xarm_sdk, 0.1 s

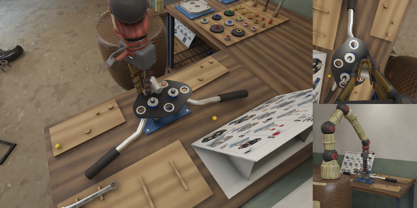R 442 -99 993, -1 0 -100, -93 -37 1, 18. Camera 807 -197 1422, -54 20 -82, 43 90 -7
arm.set_servo_cartesian([442.3, -98.8, 993.0, 179.6, 0.2, -68.0])
arm.set_gripper_position(115)

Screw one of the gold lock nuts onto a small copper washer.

arm.set_servo_cartesian([445.6, -96.1, 993.0, 179.5, 0.2, -44.3])
